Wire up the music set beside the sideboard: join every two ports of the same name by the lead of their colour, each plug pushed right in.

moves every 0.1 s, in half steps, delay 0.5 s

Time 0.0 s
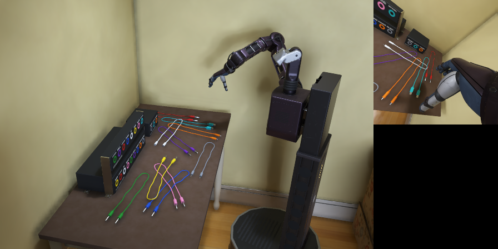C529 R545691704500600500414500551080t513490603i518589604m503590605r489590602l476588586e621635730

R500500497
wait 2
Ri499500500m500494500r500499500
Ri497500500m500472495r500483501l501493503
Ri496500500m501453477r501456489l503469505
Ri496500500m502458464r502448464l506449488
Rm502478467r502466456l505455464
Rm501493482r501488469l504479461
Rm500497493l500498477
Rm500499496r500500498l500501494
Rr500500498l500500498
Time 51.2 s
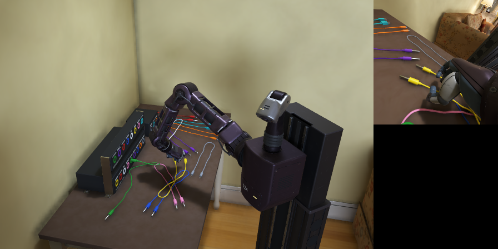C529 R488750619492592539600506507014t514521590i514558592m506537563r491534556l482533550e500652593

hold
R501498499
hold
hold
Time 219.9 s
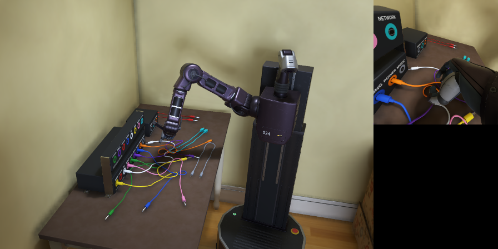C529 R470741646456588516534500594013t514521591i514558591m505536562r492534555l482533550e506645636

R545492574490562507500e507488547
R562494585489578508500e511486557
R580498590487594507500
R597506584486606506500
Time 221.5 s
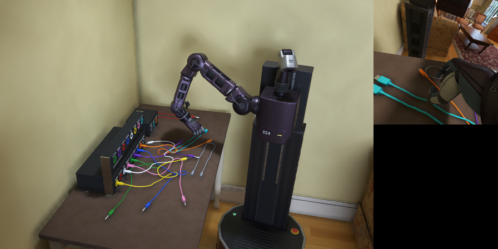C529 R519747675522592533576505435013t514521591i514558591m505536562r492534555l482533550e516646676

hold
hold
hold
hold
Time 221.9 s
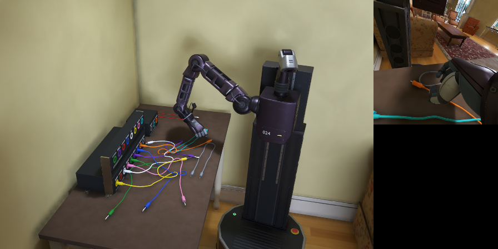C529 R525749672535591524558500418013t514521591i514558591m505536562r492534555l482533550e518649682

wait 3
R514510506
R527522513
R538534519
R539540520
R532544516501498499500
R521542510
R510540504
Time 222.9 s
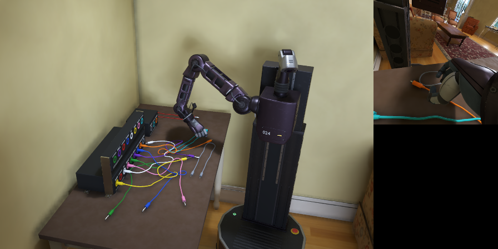C529 R526750673534591524557500418013t514521591i514558591m505536562r492534555l482533550e518649682

R506532500
R503520497
hold
hold
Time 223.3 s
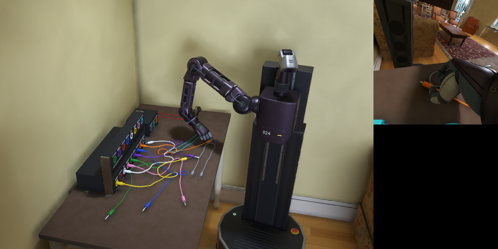C529 R533757677535591524557500418013t514521591i514558591m505536562r492534555l482533550e516655684

hold
hold
Rt500504500i500495500
hold
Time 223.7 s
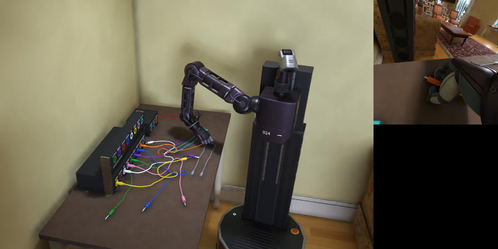C529 R534764677535590525558500418013t514521591i514558591m505536562r492534555l482533550e513660684

Rt500504500i500495500
Ri501495500
Rt500502500i501495500
Rt500498500
Rt500502499i500497498
Rt500505498i500495497m500500497r500500497l501500498
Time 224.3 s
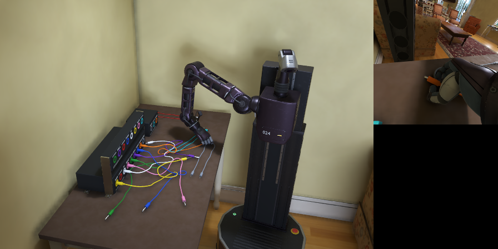C529 R534764677535590525558500418009t514523591i514555592m505536562r492534555l482533550e513660684

Ri501495497
R500498497t500506497i501494497m500500497l501500498
R500482497t501506498i501494497m500500497r500500498l500500498
R501464499i501493497r500500498
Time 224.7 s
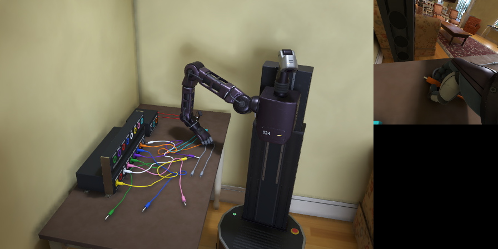C529 R534764677535590525558500418006t515525591i515550592m505536562r492534555l482533550e513660684

R503456497t501506499m500500497r500500498l500500498
R503460497t501507498i501493497r500500498
R501474499m500500498r500500498l500501498
Rt501508497i502492496m500500498r500500498
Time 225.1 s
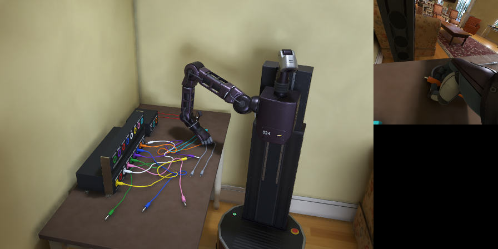C529 R534764677535590525558500418002t514527589i515548591m505536559r492534553l483533548e513660684

Rr500501498l500501498
Rm500501498
Ri500491495
Ri500491495r499501499l500501499
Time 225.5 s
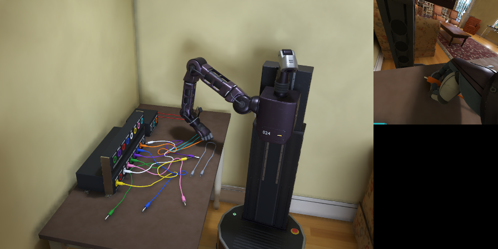C529 R534757677535590525558500418001t515528590i515548591m505537556r492534550l482533546e516654683

hold
Rt502509496
R500486497t502513493i503487492r500501500
R499464499499498501500t502516492i503485490
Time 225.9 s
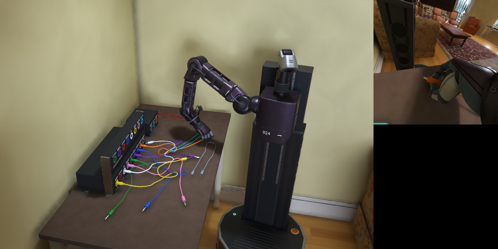C529 R534755677535590525558500418001t514528590i517547592m505537554r492534548l482534544e516653683

R491452506500490503500i503484490
R482462513499476501500t503516492e511474492
R473476518500466500500i503485490e499490487
R469490522500460500500t503515492i502486491e489500486
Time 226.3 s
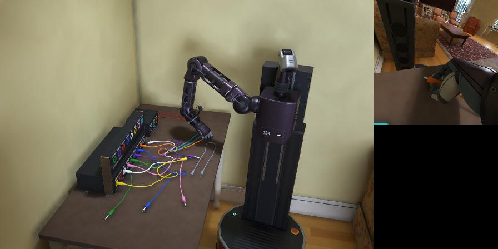C529 R534756677535590525558500418001t514528590i515547591m505538553r491535547l482535543e516653683

R469496522501460499500t502513493i502488492e485504484
R469498522500458500500t502512494i502489493
R469498522500458500500
R467498524501458501500t503511495i502489494
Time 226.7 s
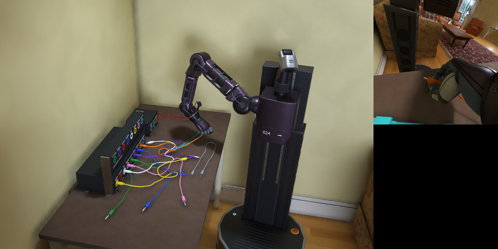C529 R532748679532591527563500423001t514529590i516547592m505538553r491536547l482535543e519647682

R467500524501458501500i502490494
R467500524500458500500t502511495
R470500524500458500500
R470498524500456500500t501510495
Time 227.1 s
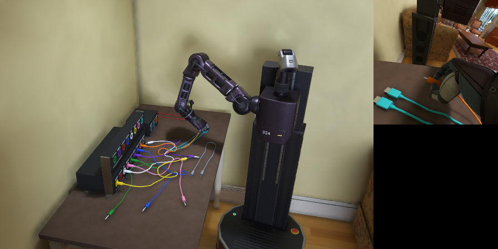C529 R525747684524591534582500443001t514529590i516547592m505538553r491536547l482535543e517647679

R470498524501458501500
R467498524501458501500i502491494
R467500524501458501500
R467500524500458500500
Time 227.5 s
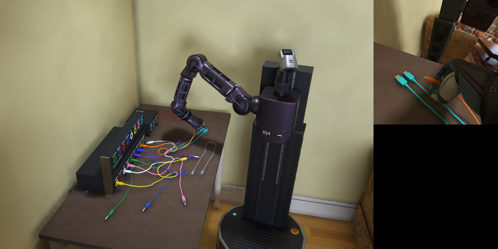C529 R519747689513591539595500468001t515528590i515547592m505538553r491536547l482535543e515648676

R470500524500458500500t502511495i502489494
R470498524500458500500t502513494i503488493
R470498524501458501500
R467498524501458501500i502488493
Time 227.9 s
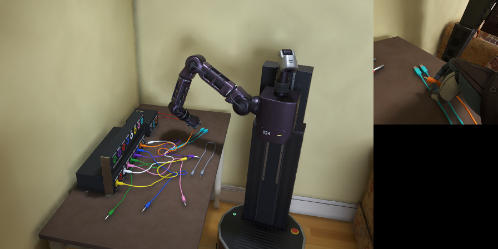C529 R512747694502591542600500496001t515528590i515547592m505538553r491536547l482535543e513648674

R469498525500458500500t502512494e500500500
R469498525500458500500e501500501
R469500525500458500500t502511495i502489494
R469500525501458501500
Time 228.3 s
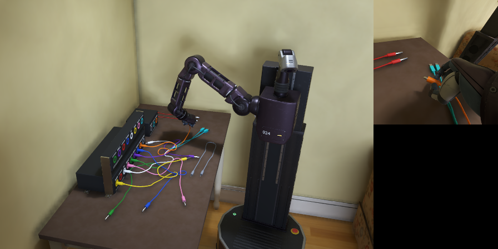C529 R505747699490591540597500524001t515528590i516547592m505538553r491536547l482535543e512648672

R469502525501458501500i502490494
R469502525501458501500t501510495
R469504525500458500500i502491494
R469504525500458500500t501509496
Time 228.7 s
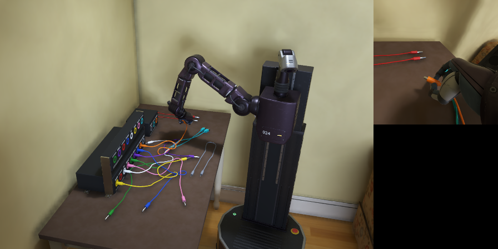C529 R498747704479591536586500551001t515528590i516547592m505538553r491536547l482535543e512647671

R469504525500458500500i502491495
R467506527501458501500t501510495i502490494
R463508525501460501500t501511494
R459512524500462500500i501489493
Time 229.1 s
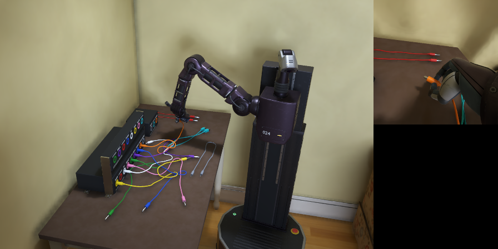C529 R491748709470591529568500573001t515528590i515547592m505538553r491536547l482535543e512647670

R452516522499470501500
R443522522499478501500t502512494
R442522518501488501500
R448522512
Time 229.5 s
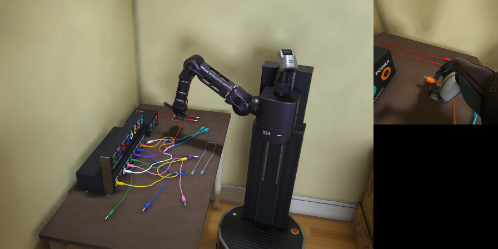C529 R485749714463591519545500589001t515528590i517547592m505538553r491536547l482535543e511648670

R463516505500498500500
R482508501i503488493
hold
R501498499501500501500
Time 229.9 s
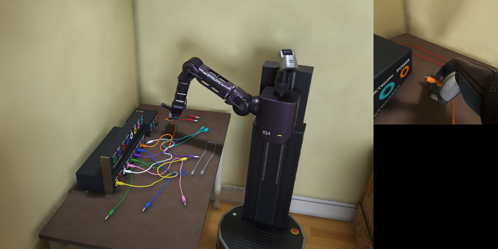C529 R475752719460591510525501597001t515528590i515547592m505538553r491536547l482535543e509653673

hold
hold
hold
hold
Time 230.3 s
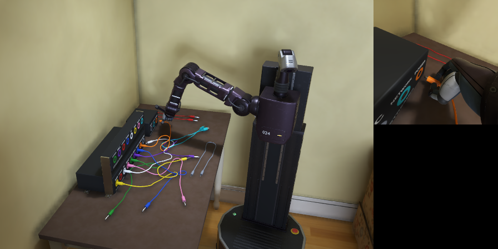C529 R467756721460591509523500597001t515528590i515547592m505538553r491536547l482535543e506659672

hold
hold
R503496497
hold
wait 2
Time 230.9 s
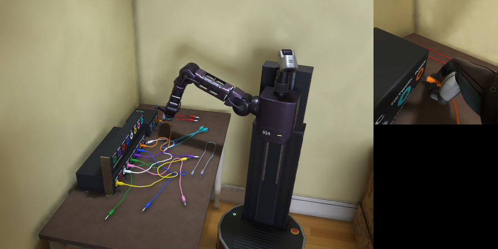C529 R467756721459591509523500597001t515528590i515547592m505538553r491536547l482535543e506659672

R499498501499500496500
R494498503499498493500
R491496503499498490500
R490498504499498490500
R487496504
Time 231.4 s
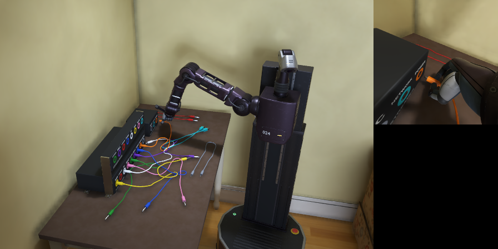C529 R467756721459591509523500597001t515528590i515547592m505538553r491536547l482535543e506659672

R487498501500498500500
R492498500503500511500
R496500499506500523500
R499500499503500520500
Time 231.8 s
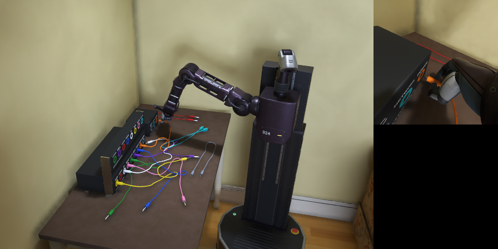C529 R466755722464593508522500598001t515528590i515547592m505538553r491536547l482535543e506659671

hold
hold
Rt501511494i502489493
hold
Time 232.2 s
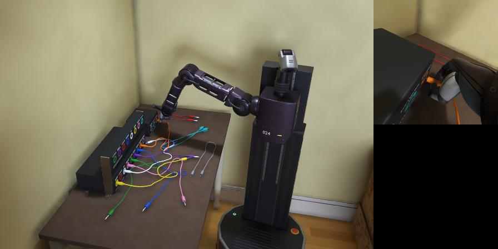C529 R464755722461592509522500598001t515528590i515547592m505538553r491536547l482535543e505660671

hold
hold
Rt502512494i501487492
hold
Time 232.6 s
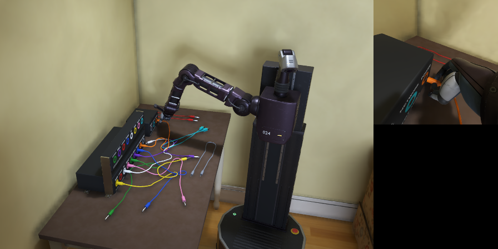C529 R463755722455589509522501598001t515528590i515547592m505538553r491536547l482535543e505661671

R499498496t503517490i503483487
R499498493501504501500t505525483i506477480
R497498491500506500500t505525482
R496498493500508500500i506476479
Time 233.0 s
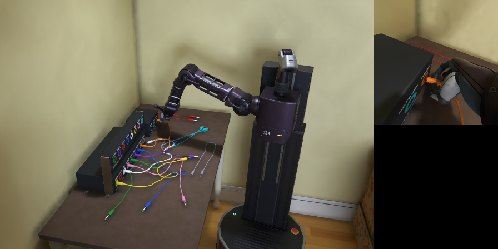C529 R463755723455589509522501598001t514529590i518547592m505538553r491536547l482535543e505661671

R493498496500506500500t504525482
R490498499500506500500
R487498499500506500500
R486498497500506500500
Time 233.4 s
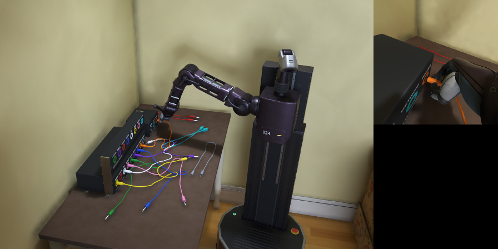C529 R463755722455589510523500597001t514529590i515547592m505538553r491536547l482535543e505661671

R486498497501506501500
R486498497501506501500
R486496497500506500500
R484496499500506500500
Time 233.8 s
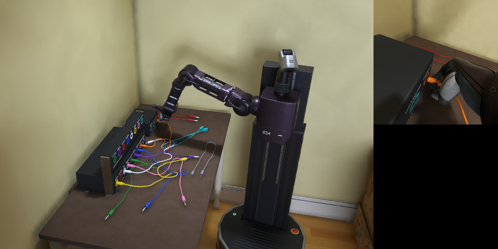C529 R462755722456589512528501596000t513530590i515548592m505538553r491536547l482535543e505661670

R482498498500508500500
R482498496501510501500
R482498496501508501500
R483496497500498500500
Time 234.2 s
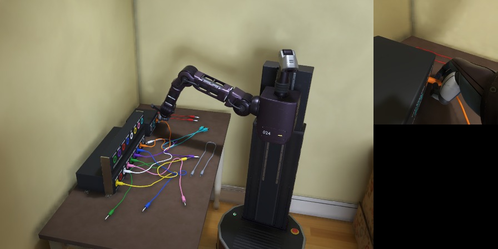C529 R461755722457589515532500595000t512531590i515548592m505538553r491536547l482535543e504662670

R484496499499490501500
R486496500499484501500
R489498500501486501500
R492498497
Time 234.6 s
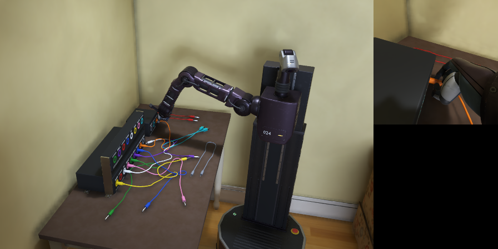C529 R460755722458589518538500592000t509531589i515549592m505538553r491536547l482535543e504664671

R493498496500500500500
R493498496
hold
R493498496
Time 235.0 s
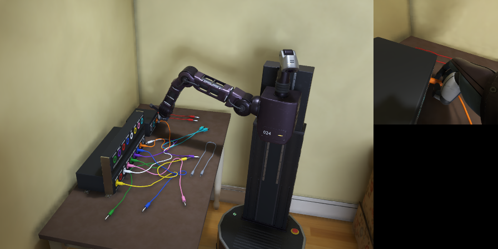C529 R460755722457589515533501594000t509532589i515549592m505538553r491536547l482535543e504663671

hold
hold
R500498497t506515491i504482489
R506500497t501503499i501496499
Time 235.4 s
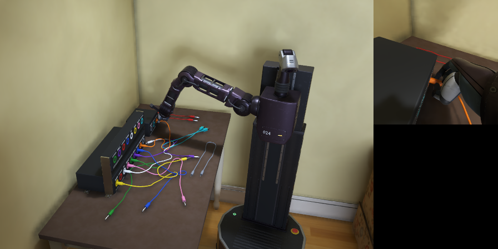C529 R460755722457589515533500595000t509532589i515549592m505538553r491536547l482535543e504663670

R506500497t500498500i500502500
Rt499497500i499504500
Rt500493500i499507499m500500501r500499501l500499501
R506496497t502490501i499509499m500499505r500499504l500500502
R511478497t503493501i499506499m500500505r500499503l500499503
R520458494t503497501m500500505r500499506l501498505
R545448489t502500500i500499500m500500505
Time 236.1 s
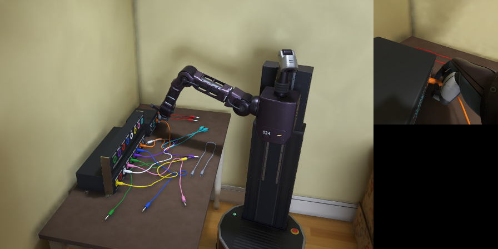C529 R461755722456589515532500595001t510530590i515550593m505538553r491536547l482535543e504662670

R572448482501500501500i500499500l500500502
R595456476501502501500t501500500m500500503r500500502l500500501
R602466472500508500500l500500501
R598478471500520500500
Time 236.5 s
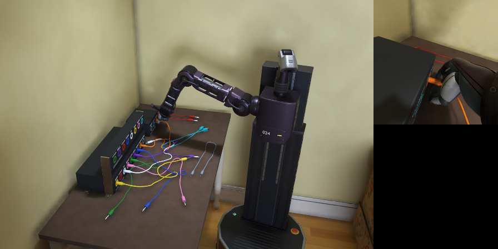C529 R461754722457589514532500595014t511521590i514558591m505537557r492535550l481535545e504661670

R584488474499532499500
R560496475500538497500
R541502479499542496500
R531504480499542496500
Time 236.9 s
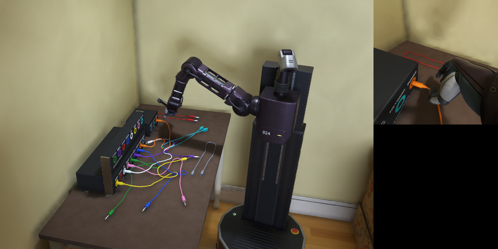C529 R473745720456588515532500595014t513521590i514558591m505537562r492534555l482533549e510649667

R530504482497542497500
R530500482499540499500
R530498482499540499500l500500501
R530498482497540497500
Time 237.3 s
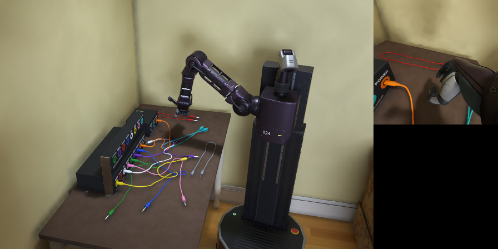C529 R490741715459589522548500588014t514521591i514558591m505537562r492534555l482533549e514642666

R528496483497540497500
R528496483497540497500
R528496483499540499500
R528498483497540500500
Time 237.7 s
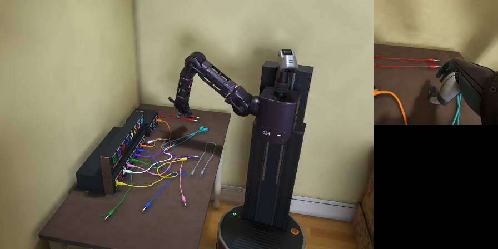C529 R496742712468590531571500571014t514521591i514558591m505537562r492534555l482533549e512642664

R528498483497542500500
R528500483496542499500
R528502483496540499500
R528506483497540500500
